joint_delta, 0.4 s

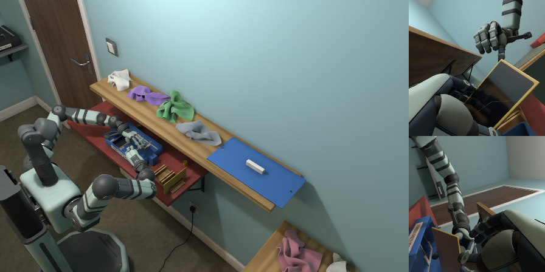R joints 170 24 -21 125 -75 -22 -79, 400 -121 976, 43 64 -64, -10 74 67, 26, tips 13 20 105, 18 59 106, 4 59 105, -11 59 102. L joints 113 38 69 101 -8 -29 -67, 473 -52 922, -7 -70 -71, -15 71 -69, 68, tips 12 -1 105, 17 -82 106, 3 -80 106, -10 -80 102. Torso joints 487. Base. Camera -137 -1096 2116, 53 50 -69, 69 -72 1

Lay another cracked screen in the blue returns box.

R501415378432417424539501t499500500i500500500m500500500r500500500 L554494457457550428450485t501483500i499510502m500501500r500504500 B500500500
